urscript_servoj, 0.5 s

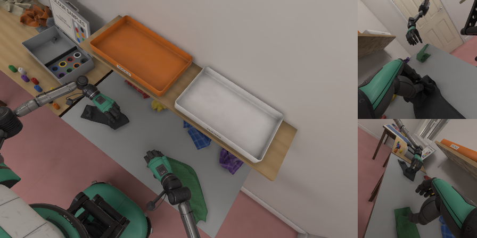R joints 72 68 -81 122 100 -29 -32, 430 -75 123, 12 32 -94, 32 88 34, 60, tips 15 9 124, 21 84 125, 4 85 125, -13 85 122, -28 86 110. L joints 55 53 -56 68 136 -79 -99, 499 230 60, -2 -49 -87, 4 87 -49, 3, tips 15 -35 125, 21 -54 127, 1 -51 126, -13 -48 122, -28 -49 109. Torso joints 224. Base. Camera 322 -179 978, 38 15 -91, 58 -81 11
servoj([1.2520, 1.1906, -1.4084, 2.1372, 1.7437, -0.5023, -0.5659]) # right
rq_move(96) # right
set_thumb([0.015, 0.009, 0.124]) # right
set_index([0.021, 0.084, 0.125]) # right
set_middle([0.004, 0.085, 0.125]) # right
set_ring([-0.013, 0.085, 0.122]) # right
set_little([-0.028, 0.086, 0.110]) # right
servoj([0.9517, 0.9300, -0.9756, 1.1887, 2.3761, -1.3797, -1.7241]) # left
rq_move(248) # left
set_thumb([0.015, -0.035, 0.125]) # left
set_index([0.021, -0.054, 0.127]) # left
set_middle([0.001, -0.051, 0.126]) # left
set_ring([-0.013, -0.048, 0.122]) # left
set_little([-0.028, -0.049, 0.109]) # left
set_torso([0.224])
set_base([0.000, 0.000, 0.0000])

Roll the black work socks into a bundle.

servoj([1.2510, 1.1903, -1.4088, 2.1361, 1.7442, -0.5017, -0.5678]) # right
rq_move(95) # right
set_little([-0.027, 0.086, 0.109]) # right
servoj([0.7636, 0.9514, -0.8547, 1.1113, 2.5955, -1.3374, -1.8606]) # left
rq_move(255) # left
set_thumb([0.022, -0.082, 0.098]) # left
set_index([0.018, -0.024, 0.111]) # left
set_middle([0.005, -0.038, 0.118]) # left
set_ring([-0.013, -0.046, 0.121]) # left
set_little([-0.028, -0.050, 0.109]) # left
set_base([0.000, 0.000, -0.0002])
